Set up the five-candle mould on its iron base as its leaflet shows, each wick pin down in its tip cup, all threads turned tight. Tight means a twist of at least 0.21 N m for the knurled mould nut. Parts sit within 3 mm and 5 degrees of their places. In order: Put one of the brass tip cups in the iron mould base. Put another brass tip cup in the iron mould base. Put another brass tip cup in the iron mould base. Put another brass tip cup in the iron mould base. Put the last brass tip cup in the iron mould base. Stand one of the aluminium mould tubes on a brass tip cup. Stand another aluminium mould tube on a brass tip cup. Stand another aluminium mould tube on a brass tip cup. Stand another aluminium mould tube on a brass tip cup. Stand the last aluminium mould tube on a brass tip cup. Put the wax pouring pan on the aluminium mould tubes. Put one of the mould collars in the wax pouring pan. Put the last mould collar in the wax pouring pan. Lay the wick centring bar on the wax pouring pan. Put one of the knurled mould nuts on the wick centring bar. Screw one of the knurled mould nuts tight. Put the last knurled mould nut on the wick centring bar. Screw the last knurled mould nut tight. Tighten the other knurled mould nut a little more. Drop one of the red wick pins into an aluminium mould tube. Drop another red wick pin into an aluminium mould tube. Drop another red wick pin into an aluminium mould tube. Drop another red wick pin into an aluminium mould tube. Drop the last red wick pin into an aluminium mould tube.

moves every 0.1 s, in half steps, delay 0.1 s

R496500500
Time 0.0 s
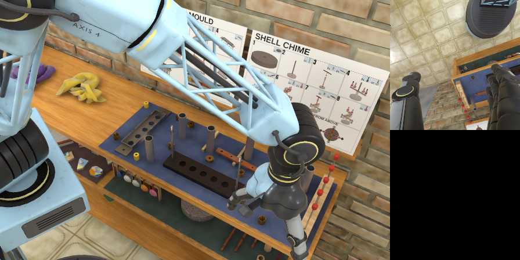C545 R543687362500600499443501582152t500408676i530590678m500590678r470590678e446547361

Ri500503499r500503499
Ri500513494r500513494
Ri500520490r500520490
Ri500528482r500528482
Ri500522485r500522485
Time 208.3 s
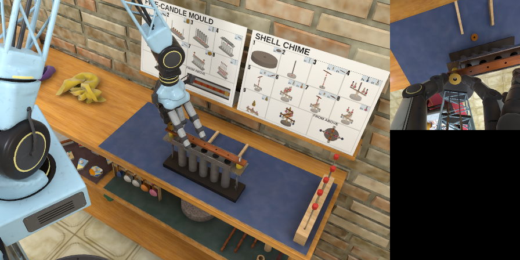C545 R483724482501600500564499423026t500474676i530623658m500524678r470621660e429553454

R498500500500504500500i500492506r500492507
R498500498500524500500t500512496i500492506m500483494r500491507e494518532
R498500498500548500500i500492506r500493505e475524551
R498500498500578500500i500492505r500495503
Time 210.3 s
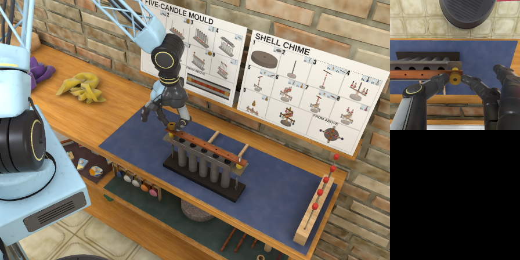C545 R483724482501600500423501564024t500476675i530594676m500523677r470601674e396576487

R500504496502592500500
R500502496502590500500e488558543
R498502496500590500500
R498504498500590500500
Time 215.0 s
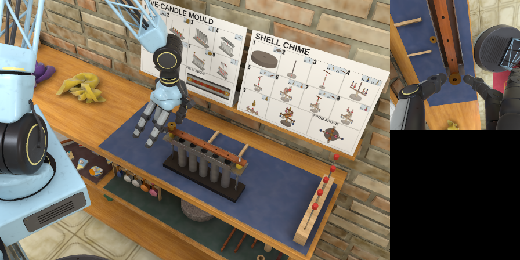C545 R483724482500600500435500424037t500469675i530622659m500530678r470625657e411562472

R496500500498398500500
R498500500498396500500
R498500500500394500500
R498500498500408500500
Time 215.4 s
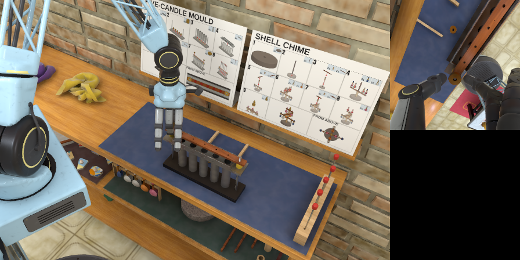C545 R483724482501600499505499400037t500469675i530623659m500530678r470624657e418558464

R498498498500434500500
R496500500500464500500
R498500500500486500500
hold
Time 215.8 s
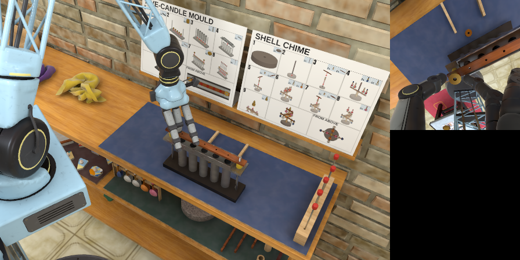C545 R483724482501600500545499411037t500469675i530623659m500530678r470624657e424555459

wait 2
Rt500502500i500502498m500497500
Rt500506500m500494500
Rt500509500m500491500
Rt500511500m500489500
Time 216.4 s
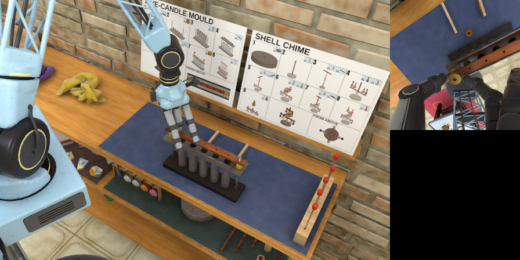C545 R483724482501600500545500411034t500470675i530622659m500527678r470624657e424555459

Rt500502500m500496499
Rt500504498i500499500m500491496r500494505
Rt500508496i500496504m500485493r500493506
Rt500510496i500493506m500484494r500493506
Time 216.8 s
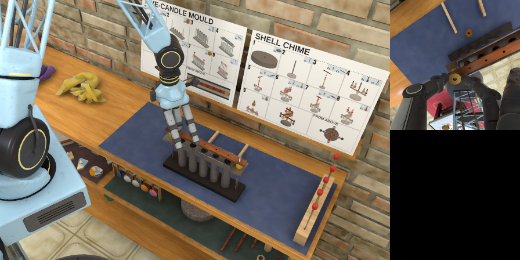C545 R483724482501600500545500411025t500474676i530621660m500523678r470624658e424555459

R498502500500512500500t500511496i500493505m500484494r500492506
R498500498500534500500i500493505m500484495r500492506
R498500498500562500500i500493505r500492506
R498502498502590500500i500493505r500492505
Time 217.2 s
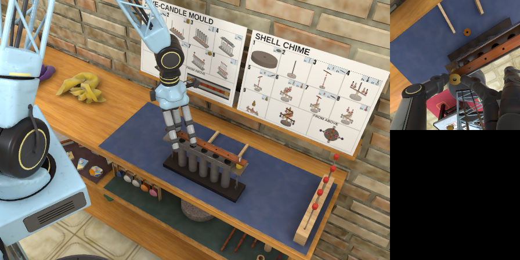C545 R483724482500600500536500407023t500475675i530612667m500522677r470614666e423556460

R498502498502604500500r500492505
R498502498500606500500i500498501r500493504
R498502498500604500500i500501499r500493504
R498502500500604500500
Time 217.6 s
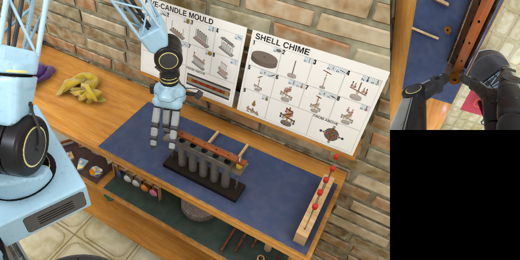C545 R483724482500600500468500405023t500475675i530606672m500521677r470605672e416559467

R498502498500604500500
R498502498500602498500r500497501
R498502498500600498500
R498502498502598500500r500497501
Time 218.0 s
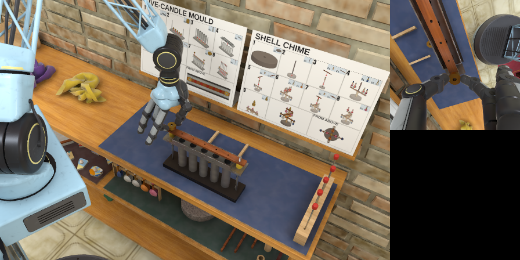C545 R483724482500600500412500453023t500475675i530603673m500522677r470600675e407565476

R500504498502596500500r500496501
R500502498500594500500
R498502498500594498500
R500504498500594498500
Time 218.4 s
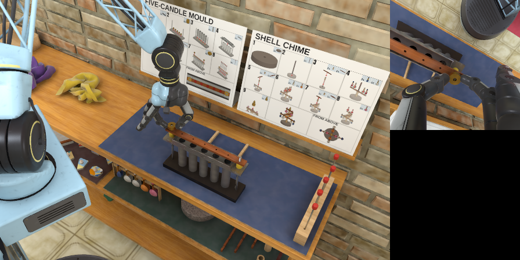C545 R483724482500600500402500520023t500476675i530603673m500522677r470595676e400572483

R500504496502594500500
R500504496502592500500
R500504496500592500500
R498504496500590500500
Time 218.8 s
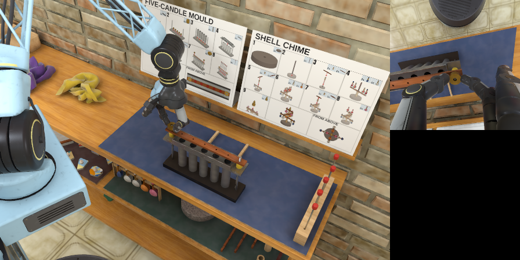C545 R483724482500600500436500577023t500476675i530603673m500522678r470594676e393579490

R500504496500590500500
R500504496500592500500e490558541
R500504496500592500500
R500504496500590500500
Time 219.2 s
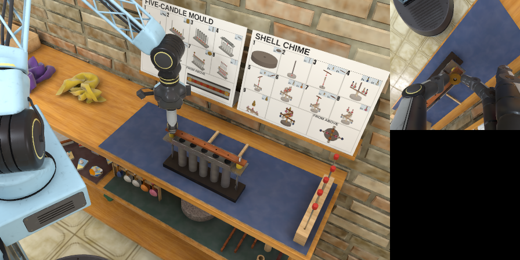C545 R483724482500600500497500600023t500476675i530603673m500522678r470594676e388587495

R500504494500588500500
R500504496500588500500
R500504496500588500500
R500504494500574500500
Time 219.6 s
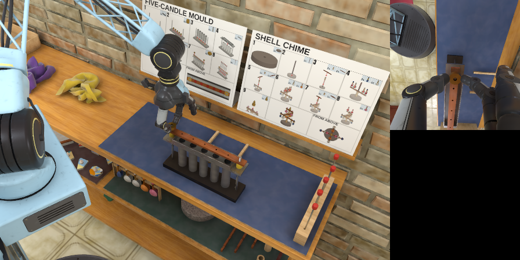C545 R483724482501600500558500582023t500476675i530603673m500522678r470594676e384594499

R500504494500542500500e507536522
hold
hold
R498502498500500500500
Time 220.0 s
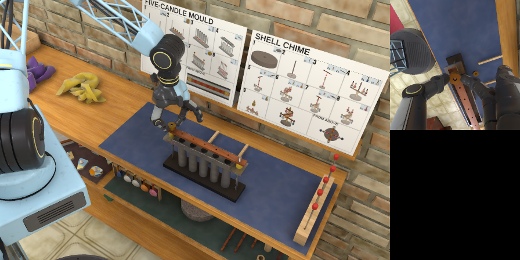C545 R483724482501600500582499557022t500476675i530603673m500522678r470594676e381599502

hold
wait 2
R498502498500500500500
hold
hold
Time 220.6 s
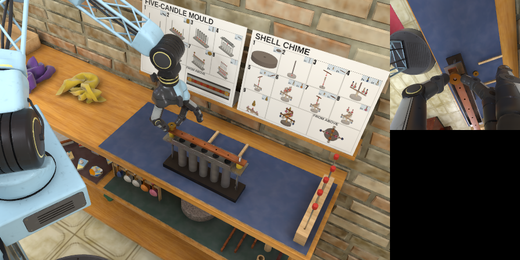C545 R483724482501600500582499557022t500476675i530603673m500522678r470594676e381599502

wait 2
R498502498500496500500t500505499i500503498m500490497
R500502496500490500500t500501500i500501500m500499500
R500502494498482500500t500499500m500501500
R500502496498472500500
R498502498500454500500t500499500m500500499
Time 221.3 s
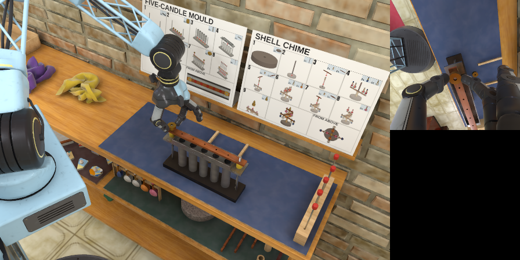C545 R483724482501600500578499562025t500475675i530603673m500524678r470594676e382598501

R498502498500432500500t500499500m500500499
R498500498500418500500t500495500i500501500m500504500r500504498
R498500500498414500500i500502499m500504500
R498500500498412500500t500497500m500504500
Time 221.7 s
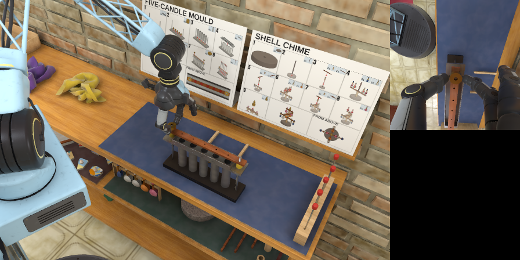C545 R483724482500600500544500590029t500474675i530604673m500526678r470595676e385593499

R498500500500410500500t500498500i500508494m500502500r500512494e532484492
R498500498500410500500i500508495r500518490
R498500498500410498500t500498500i500514490r500517490
R498500500500408498500i500511492r500514491
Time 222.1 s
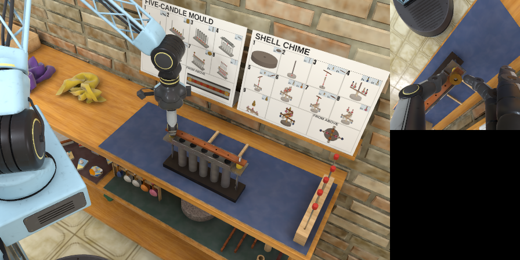C545 R483724482500600500482500598036t500470675i530608670m500530678r470606670e389586495

R498498500498408500500r500511492
R498500500498408500500i500507494r500508494
R498500500500410500500r500504496
R498500498500410500500i500505496r500502498
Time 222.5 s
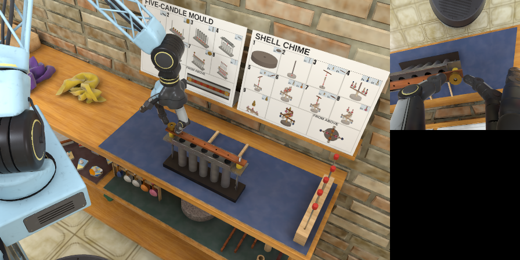C545 R483724482500600500425501566038t500469675i530619662m500530678r470622659e394579489

R498498498500408500500i500504496r500503497
R498500500498406498500
R498500500498404498500
R498500500500404500500
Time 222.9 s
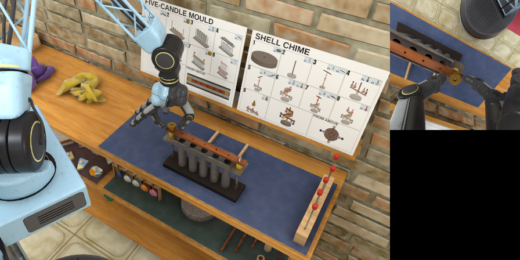C545 R483724482501600500400501506038t500468675i530624658m500530678r470622660e400571482

R500500498500404500500
R500500498500402500500
R496500500498400500500
R496500500498398500500
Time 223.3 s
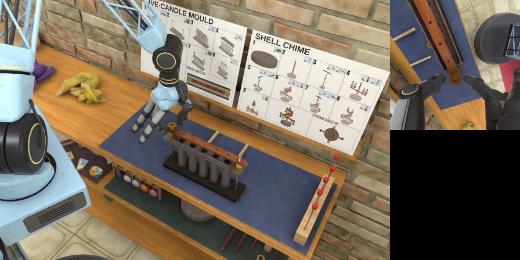C545 R483724482501600500415500447038t500468675i530625657m500530678r470622659e408564474

R498500500500398500500
R498500498500396500500
R498498498500396500500
R498498500500394500500
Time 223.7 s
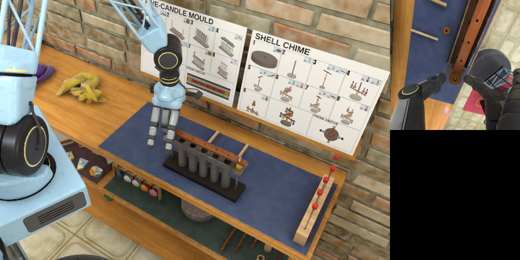C545 R483724482501600500483500402038t500468675i530625657m500530678r470622659e417559466

R498500500500400500500
R498502498500424500500
R496502498500454500500
R498502500500480500500
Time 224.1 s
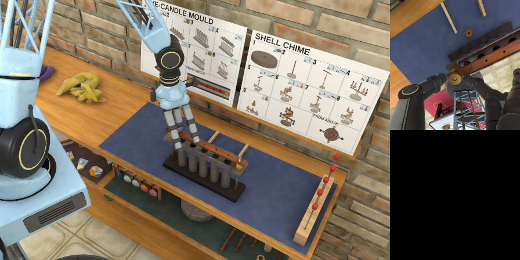C545 R483724482500600500549500413038t500468675i530625657m500530678r470622659e424555459

hold
hold
hold
hold
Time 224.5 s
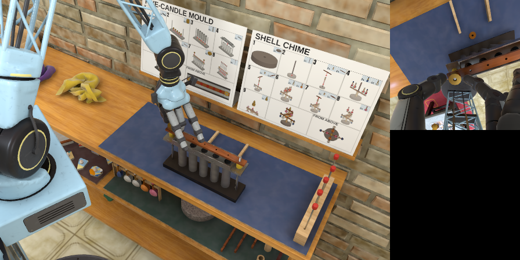C545 R483724482500600500557500418038t500468675i530625657m500530678r470622659e425555458

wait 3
Rt500501500m500498500r500502498
Rt500505500m500495500
Rt500508500m500491500
Rt500511500m500489500r500503497
Rt500500501m500499500
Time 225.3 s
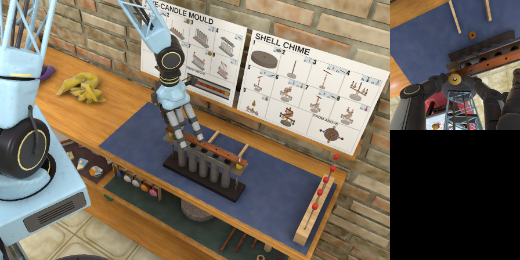C545 R483724482500600500557500418027t500473675i530625657m500524678r470621660e425555458

Rt500502499i500497502m500494498r500502498
Rt500506497i500493506m500488495r500498501
Rt500510496i500493506m500483493r500495504
R498500500500508500500i500492506r500493505
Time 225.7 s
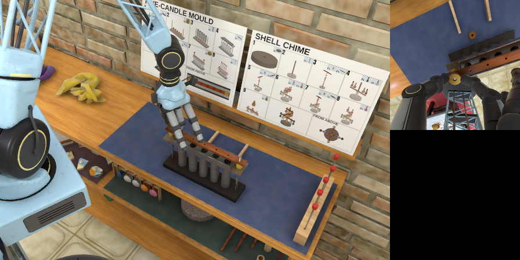C545 R483725482500600500557500418023t500475675i530621660m500522677r470617663e425555458

R498498500500528500500t500510497i500492506m500484494r500495504
R498498500500552498500i500492506r500497502
R498500498500580498500i500492505r500499500
R498500498502600500500i500492505
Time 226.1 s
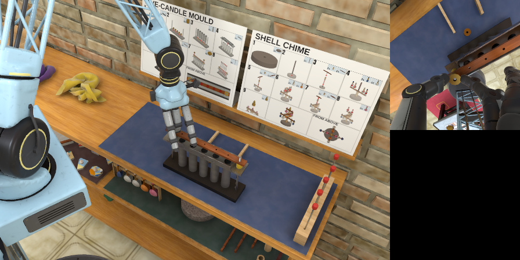C545 R483724482501600499533499406022t500476675i530612667m500521677r470608670e423556460

R498500498502608500500i500492505r500501499
R498500498500606500500i500492505
R498500500500604500500i500492504
R498500500500604500500i500493504m500484495
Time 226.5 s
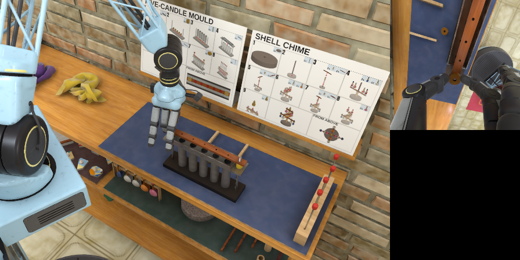C545 R483724482500600500459500409022t500475675i530602673m500521677r470603673e415560468

R500500498502602500500
R500502498502598498500i500496502
R500502498500598498500
R498502498500598500500
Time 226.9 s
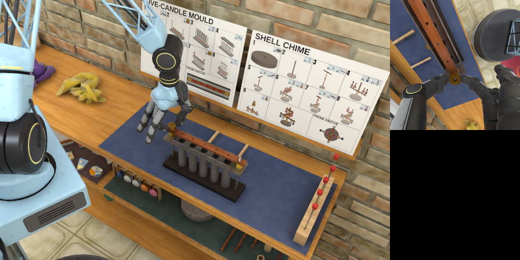C545 R483724482501600500409501459022t500476675i530596676m500522678r470603673e407565476

R500502498500596500500
R500502498500594500500
R500502498500594500500
R500502498502594498500
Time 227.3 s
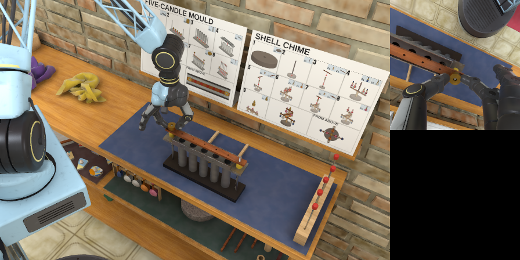C545 R483724482500600500404500527022t500476675i530595677m500522678r470603673e399573484

R500502496502594498500
R500502496500594500500
R500504498500592500500
R500504498500590500500e488558543
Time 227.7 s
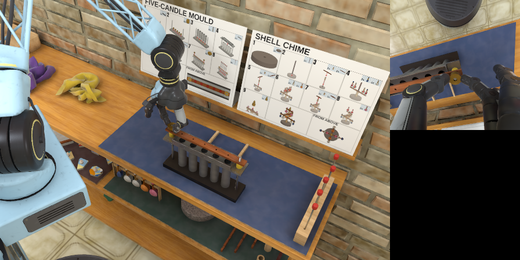C545 R483724482500600500442500582022t500476675i530595677m500522678r470603673e393580490

R500502496500590500500
R500504496500590500500
R500504496500590500500
R500502496500590500500
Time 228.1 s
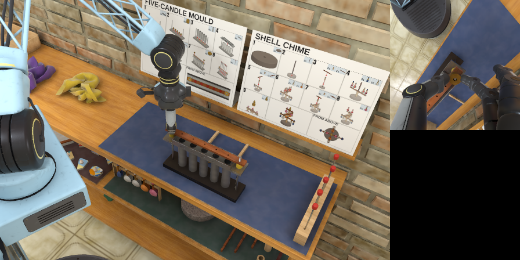C545 R483724482500600500504500600022t500476675i530595677m500522678r470603673e387588496

R500504496500590500500
R500504496500590500500
R500504494500588500500e502552530
R500504494500574500500
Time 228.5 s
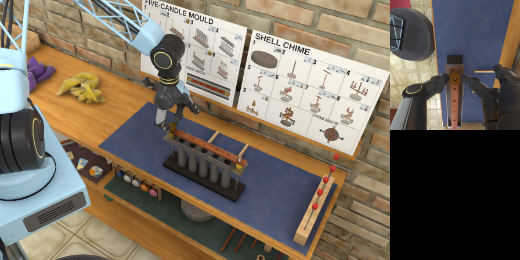C545 R483724482500600500563500577022t500476675i530595677m500522678r470603673e383595500

R500504494500542500500
hold
hold
hold
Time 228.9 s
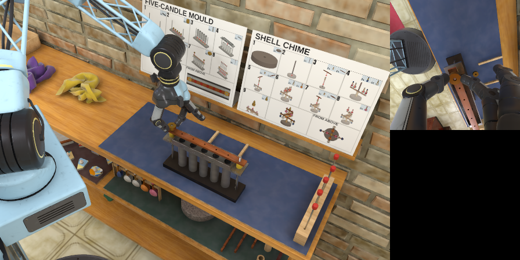C545 R483724482500600500581500558022t500476675i530595677m500521678r470603673e382599502

R498502498500500500500
hold
hold
hold
R498502498500500500500
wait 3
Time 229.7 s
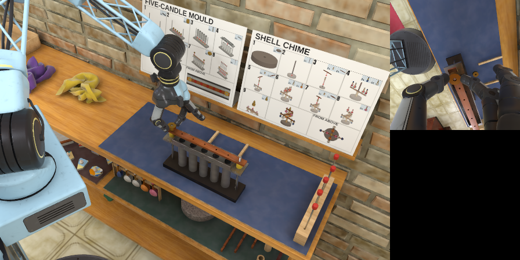C545 R483724482500600500582499558022t500476675i530595677m500521678r470603673e382599502

Rt500508497m500487495r500504497
R500502496500494500500t500503499m500495498r500502499
R500502494498486500500t500499500m500501500r500501500
R500500494498476500500
R500500496500464498500t500499500
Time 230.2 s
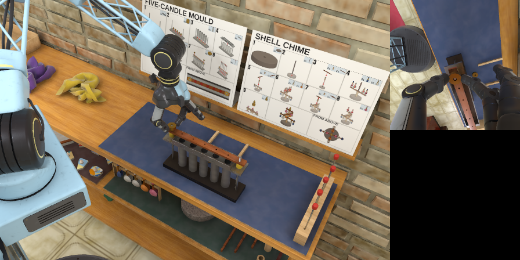C545 R483724482500600500578500563025t500475675i530595677m500523678r470603673e382599502

R498500498500444500500t500499500m500500499r500499500
R498500498500424500500t500497500i500504498m500503500r500502499
R498500500498414500500t500494500i500511494m500506500r500508495
R498500498498412498500i500518490m500506500r500515490
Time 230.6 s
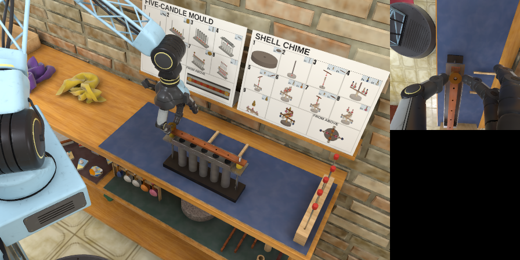C545 R483724482500600500543500590030t500473675i530596676m500526678r470604673e384594499

R498498500500412500500i500519488m500504500r500510493e532484492
R498500498500410500500i500518488m500501500r500512490
R498500500500408500500i500513490m500499500r500509492
R498500500498408500500i500508493r500509492
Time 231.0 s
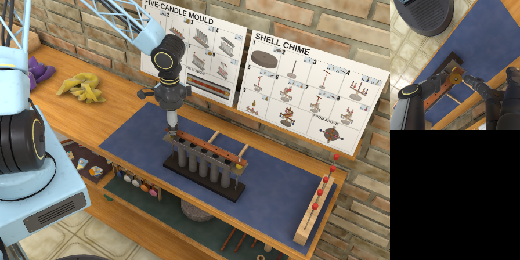C545 R483724482500600500480500598039t500468675i530619662m500530678r470617664e388587495

R500500498498410498500i500503497r500509492
R498500500500410498500
R498498500500408500500i500503497r500505496
R498500498498408500500r500504496
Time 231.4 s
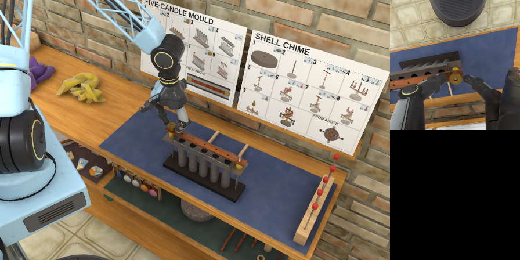C545 R483724482501600500424501565038t500468675i530620661m500530678r470622659e393579490

R498500500498408500500r500502498
R498500500500408500500i500503497
R498500498500406500500i500507494
R500500498500404500500i500507494
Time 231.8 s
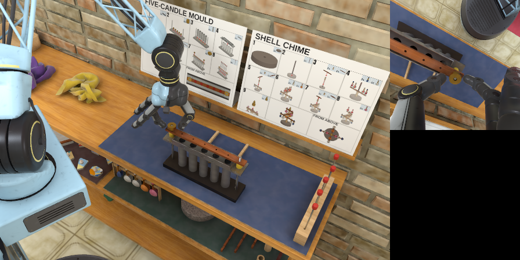C545 R483724482500600500400500504038t500468675i530617663m500530678r470625657e399572483

R498498500500402500500
R498498500500400500500
R498500498500400498500
R498500498500400498500
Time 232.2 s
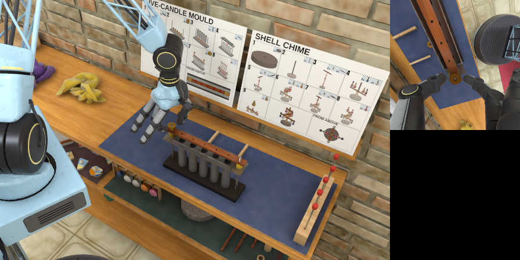C545 R483724482500600500422500437038t500468675i530624657m500530678r470625657e408565475

R496500500498400500500
R498500500498398500500
R498500500498394500500
R498500498500392500500
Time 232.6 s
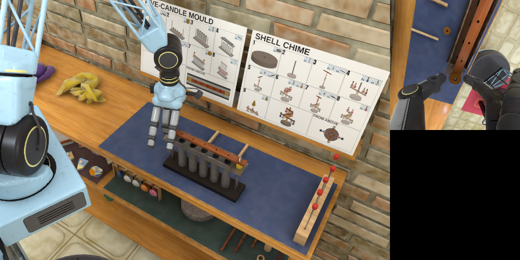C545 R483724482501600499484500401038t500468675i530625657m500530678r470625657e415559467

R498500498500392500500
R498500500500394500500
R498500500500414500500e534506496
R498502500500442500500
